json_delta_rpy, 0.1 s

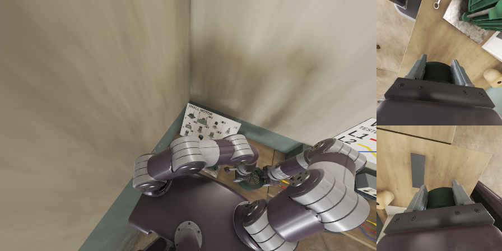R 342 -340 134, 2 -1 -100, -97 -26 -2, 60. L 301 -179 133, 0 0 -100, 97 24 0, 61. Base. Camera 8 23 972, 52 22 -83, 38 -92 0

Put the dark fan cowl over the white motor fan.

{"right": {"position": {"x": 1.8, "y": 10.8, "z": 19.7}}, "left": {"position": {"x": 1.9, "y": 10.8, "z": 18.9}, "grip": 0.64}}
